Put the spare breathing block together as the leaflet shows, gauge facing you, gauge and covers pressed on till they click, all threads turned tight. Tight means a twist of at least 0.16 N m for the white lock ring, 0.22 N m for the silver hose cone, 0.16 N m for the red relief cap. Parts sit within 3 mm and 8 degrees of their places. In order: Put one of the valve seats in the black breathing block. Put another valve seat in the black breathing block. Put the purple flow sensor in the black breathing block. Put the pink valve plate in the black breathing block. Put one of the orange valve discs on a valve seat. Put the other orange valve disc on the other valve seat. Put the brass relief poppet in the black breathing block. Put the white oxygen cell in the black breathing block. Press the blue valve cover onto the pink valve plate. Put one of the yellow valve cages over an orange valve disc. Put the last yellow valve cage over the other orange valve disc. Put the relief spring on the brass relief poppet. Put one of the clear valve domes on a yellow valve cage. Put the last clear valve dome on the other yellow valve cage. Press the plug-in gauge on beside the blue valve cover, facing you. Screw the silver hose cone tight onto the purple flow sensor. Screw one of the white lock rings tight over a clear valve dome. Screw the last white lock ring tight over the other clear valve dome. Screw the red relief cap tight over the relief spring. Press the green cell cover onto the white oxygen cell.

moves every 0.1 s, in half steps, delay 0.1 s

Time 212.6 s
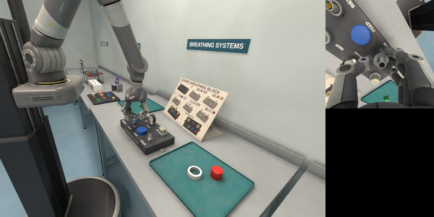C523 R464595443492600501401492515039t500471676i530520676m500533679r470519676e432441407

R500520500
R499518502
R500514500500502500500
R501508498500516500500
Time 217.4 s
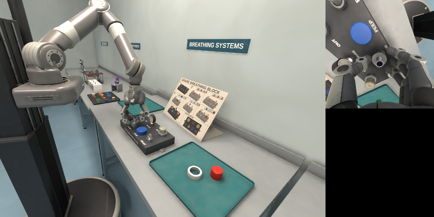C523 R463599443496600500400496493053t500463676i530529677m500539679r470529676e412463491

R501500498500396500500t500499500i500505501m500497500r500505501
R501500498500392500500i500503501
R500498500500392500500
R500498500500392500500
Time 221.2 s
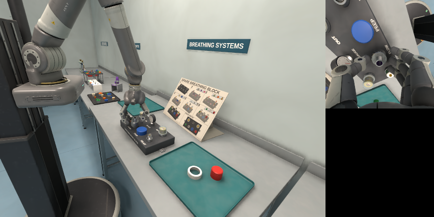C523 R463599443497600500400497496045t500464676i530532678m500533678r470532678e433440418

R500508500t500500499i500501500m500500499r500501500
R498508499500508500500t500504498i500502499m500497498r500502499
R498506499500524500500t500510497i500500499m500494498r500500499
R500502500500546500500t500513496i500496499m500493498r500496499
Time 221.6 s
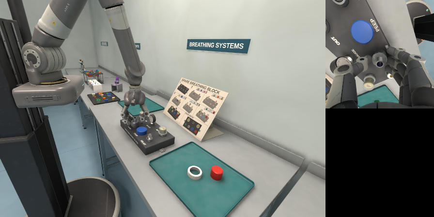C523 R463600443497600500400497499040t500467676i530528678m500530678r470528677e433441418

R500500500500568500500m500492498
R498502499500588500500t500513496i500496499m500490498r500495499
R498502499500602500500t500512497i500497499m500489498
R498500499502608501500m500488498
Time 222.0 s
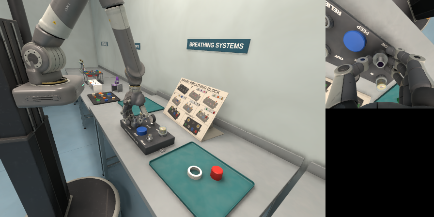C523 R463600443497600502411497546038t500469675i530524677m500531678r470524676e432440422

R497500501502610501500t500512497i500498500
R497500501499612502500
R497502501499612502500t500512497m500487497r500499500
R497502501500612500500e489496544
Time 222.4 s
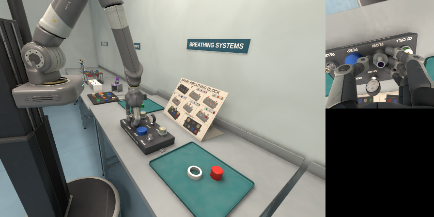C523 R463600442499600504475496597038t500470675i530522676m500531678r470522676e431439427

R496500502500612500500
R498502503498610499500
R499502502498610499500
R499500502500612500500
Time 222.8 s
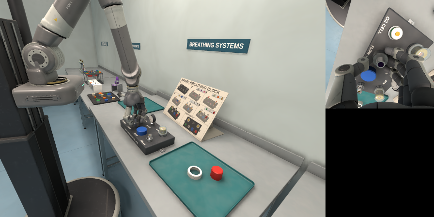C523 R463600442502600503556496583038t500470675i530521676m500531678r470521676e428438436

R501502503500612500500
R501502503500610500500
R501502503500610500500
R501502503500610500500
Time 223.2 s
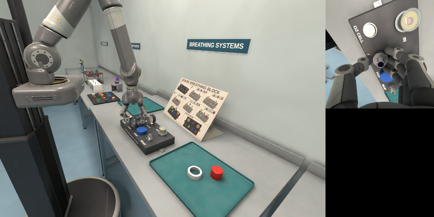C523 R462600443504600501599496513038t500470675i530521676m500531678r470521676e425439446

R502502501500610500500
R502502501500610500500
R503502499500610500500
R503502499500610500500e481530574
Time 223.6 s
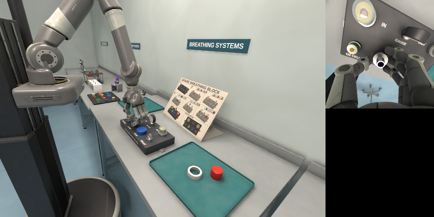C523 R462601443503600498575497434038t500470675i530521676m500531678r470521676e421442458

R503502499499610502500
R503502499499610502500
R502502497500610500500
R502502497498610499500t500512497i500499500m500485497r500499500
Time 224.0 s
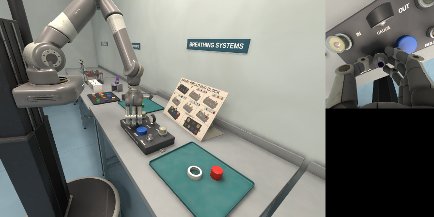C523 R463601444500600497500497400038t500470675i530521676m500531678r470521676e417449474

R502502497498610499500
R500502496500610500500
R500502496500610500500
R499502495500610500500
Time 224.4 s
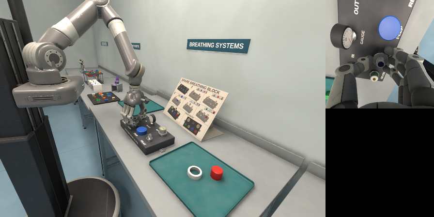C523 R463601443497600498418497443038t500470675i530521676m500531679r470520676e413459488

R498502496500610500500
R498502496500600500500
R498502496500582500500
R498502496500554500500
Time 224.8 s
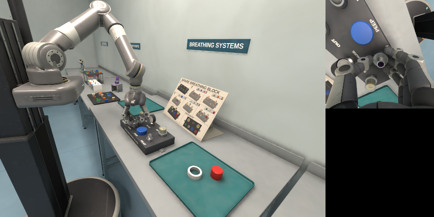C523 R464601443497600500401497510038t500470675i530520676m500532679r470520676e412466494

R497502498500524500500
hold
hold
Rt500509498m500489497
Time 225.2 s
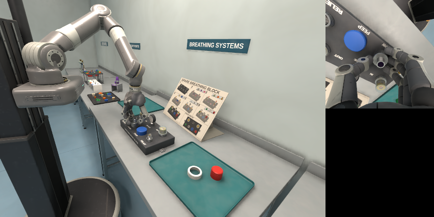C523 R464601443497600501406497535038t500470675i530520676m500531679r470520676e411469496

R497500498t500503499m500496499
R496498500500494500500t500499500i500501500m500501500r500501500
R496496500500488500500t500498500i500502500m500502500r500502500
R496492500500476500500t500497500i500504500m500504500r500504500
R498488499500460500500t500497499i500505500m500505500r500505500
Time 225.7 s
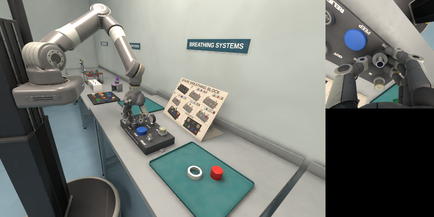C523 R463600443497600501404497529043t500467676i530522676m500533679r470521676e411468495

R498492499500438500500t500493499i500512501r500512501
R500498500499420502500t500494500i500511502r500511502
R500500500499404502500t500497500i500509501m500500499r500509501
R500498500500396500500r500505501
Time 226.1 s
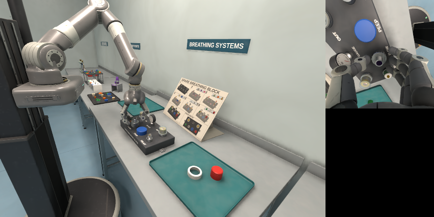C523 R463599443497600499403496477053t500461675i530533678m500537679r470533677e411462491

R500498500500392500500i500503500
R500500500500390500500
R503500499500392500500
R501500498500392500500
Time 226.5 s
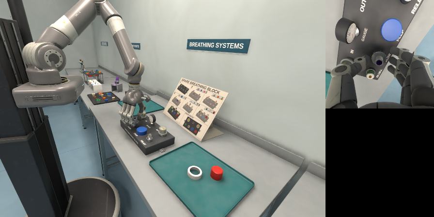C523 R463599443499600497452496412052t500461675i530536678m500537678r470536678e414453481

R500500500500392500500
R500498500500392500500
R500498500499392502500
R500500500499392502500
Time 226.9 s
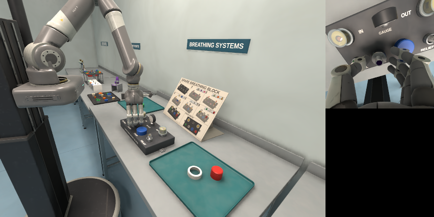C523 R463599443502600496543496410052t500461675i530536678m500537678r470536678e418443465

R500500500502392501500
R500500500502392501500
R500500500500392500500
R499500502500392500500
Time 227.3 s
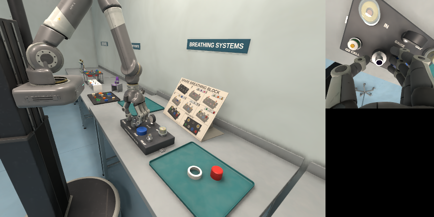C523 R463599443504600499596496472052t500461675i530536678m500537678r470536678e422439452

R499498502500392500500
R500500500500392500500
R500500500502392501500e513496457
R500500500501392503500
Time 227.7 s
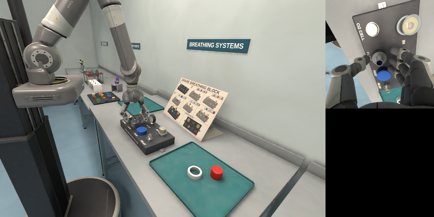C523 R463599443504600501590496544052t500461675i530536678m500537678r470536678e424438443

R500500500499392502500
R500500500500392500500
R500500500500392500500
R500500500500392500500
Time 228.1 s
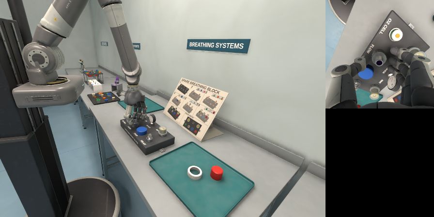C523 R463599443501600503528497596052t500461675i530536678m500537678r470536678e427437435

R500500500500392500500
R498500499500392500500
R498500499502394501500
R500500500502394501500
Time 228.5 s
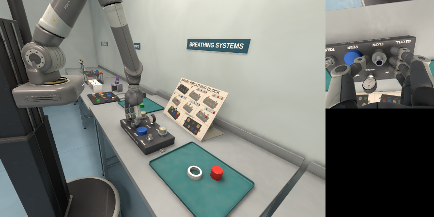C523 R463599443498600503439496579052t500461675i530536678m500537678r470536678e430438425

R500500500500392500500
R500500500500394500500
R500502500500410500500e506506485
R500504500500432500500
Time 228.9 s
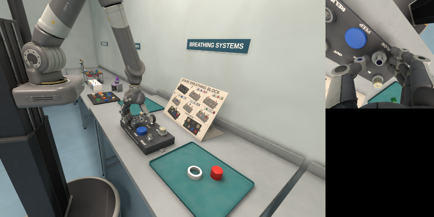C523 R463599443496600501402496520052t500461675i530536678m500537678r470536678e432440419

R499502502500464500500
R500500500500490500500
hold
hold
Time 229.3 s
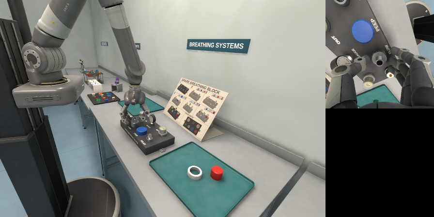C523 R463599443496600500400496496052t500461675i530536678m500537678r470536678e432440418

R500504500t500503500i500497500m500496500r500496500
R498506499t500511500i500489500m500488500r500488500
R500508500t500511500i500489500
R500508500500502500500t500511500i500489500m500489500r500490500
R500506500500516500500t500504499i500501500m500498499r500501500
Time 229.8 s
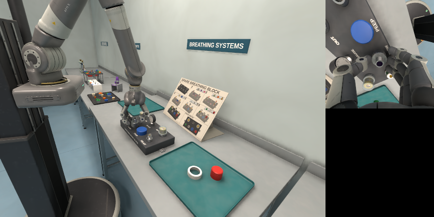C523 R463600443496600500400496496040t500467676i530527678m500530679r470526678e433441419

R500504500500534500500t500514495i500498498m500491497r500497498
R500504500500556500500t500524491i500493497m500485495r500492497
R498502499500576500500t500525490i500490497m500483495r500490496
R496502500500594500500t500526490i500490497m500479494r500490497
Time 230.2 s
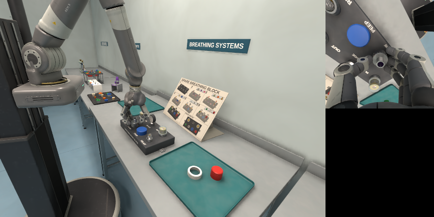C523 R464601443497600501402497521038t500470675i530524676m500532678r470522676e433441420

R496502500500604500500t500525491m500477494
R496500500500608500500i500496499
R495500501500610500500m500476493
R495502501500610500500m500475493
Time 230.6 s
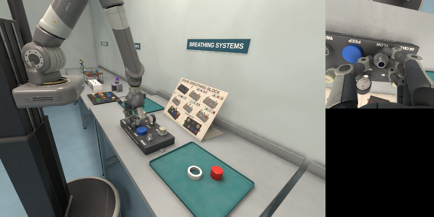C523 R464601442498600503452496588038t500472674i530514673m500533679r470513673e431440426

R496502502500610500500m500474493
R495502504500610500500
R497502505500610500500
R497502505499608502500e488500553
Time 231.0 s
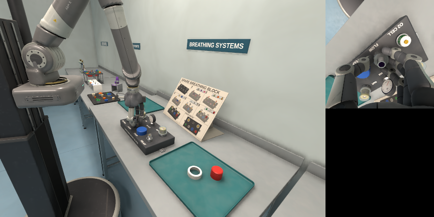C523 R463601442501600504523496597037t500472674i530514674m500533679r470512673e430439431

R499502506499608502500
R501502505498610499500
R501502505498610499500
R501502505500608500500
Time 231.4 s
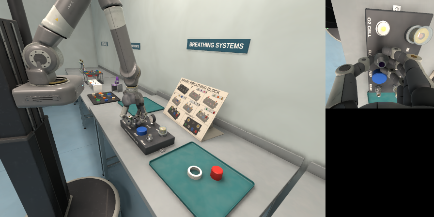C523 R462601442504600502592496540038t500473674i530514674m500533679r470512673e426439444

R502502504500608500500
R505502503499610502500
R505502503499610502500
R504502500500610500500
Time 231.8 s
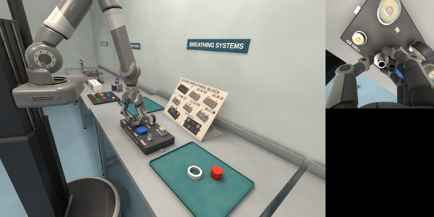C523 R462601443503600499595497469037t500473674i530514674m500534679r470512673e423441453

R505502499500610500500
R505502499500610500500
R505502499500610500500
R505502496500610500500e485536567
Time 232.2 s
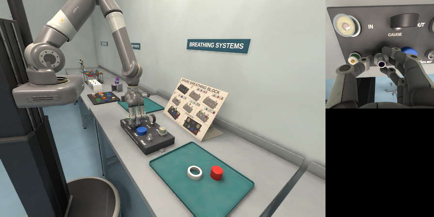C523 R463601444501600497532497405038t500473674i530514674m500534679r470512673e418447470

R503502495500610500500
R503502495500610500500
R501502494500610500500
R500502493500610500500
